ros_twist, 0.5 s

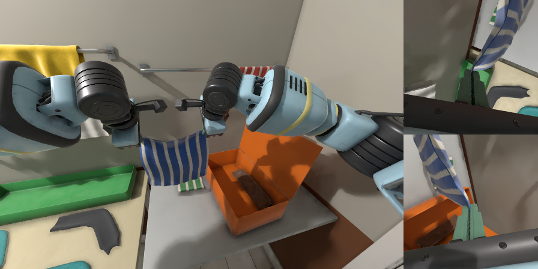R 610 -53 1142, 62 10 -78, 77 14 63, 2. L 568 158 1144, 62 11 -78, -76 -14 -63, 2. Base. Head -5 29. Camera 199 -7 1351, 87 -7 -48, -8 -100 0

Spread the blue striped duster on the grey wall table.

right_twist: {linear: {x: 0.076, y: 0.028, z: -0.094}, angular: {x: -0.07, y: 0.38, z: 0.00}}
right_gripper: {position: 0.001}
left_twist: {linear: {x: 0.080, y: 0.030, z: -0.093}, angular: {x: -0.06, y: 0.37, z: 0.00}}
left_gripper: {position: 0.000}
cmd_vel: {linear: {x: 0.000, y: 0.000}, angular: {z: 0.000}}
head: {pan: 0.00, tilt: 0.00}
